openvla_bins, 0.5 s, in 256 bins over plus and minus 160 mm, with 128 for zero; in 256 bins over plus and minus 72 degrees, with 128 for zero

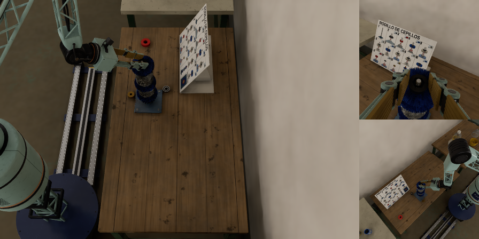R -183 -273 1668, 72 1 69, 40 81 -43, 45. Base. Camera 1712, -1 -47 -88

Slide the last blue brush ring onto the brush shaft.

128 140 150 128 128 128 50 128 128 128
